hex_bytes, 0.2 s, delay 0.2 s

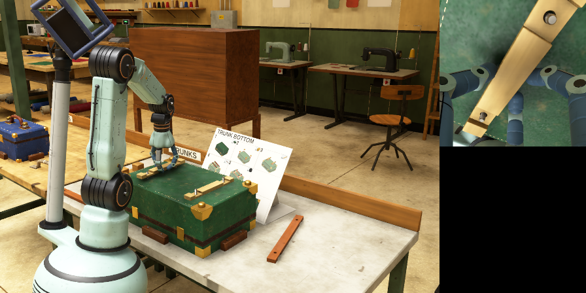R -222 581 1548, -3 100 4, 75 5 -66, 32, tips 0 -27 147, 17 14 144, -17 14 145. Base. Camera 774, 0 31 95, 100 1 0

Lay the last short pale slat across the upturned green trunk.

7F780580B800800800E1E800800800800800800800800800800800800
